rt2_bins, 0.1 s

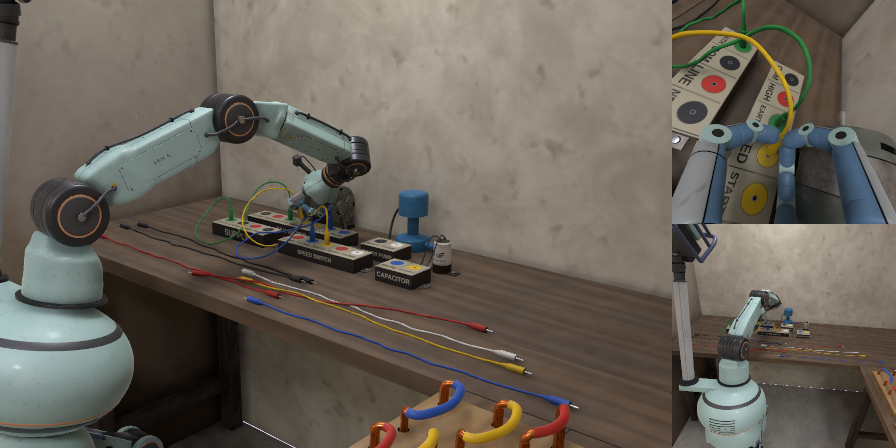R 630 55 71, 3 78 -62, 100 -7 -4, 4, tips 0 -14 133, 5 4 131, -6 8 132. Base. Camera -761 -1315 560, 72 64 -26, 66 -75 -1

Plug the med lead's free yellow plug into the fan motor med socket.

0 128 125 128 127 129 130 255 128 128 128 128 128 128 128 128 128 128 128 128
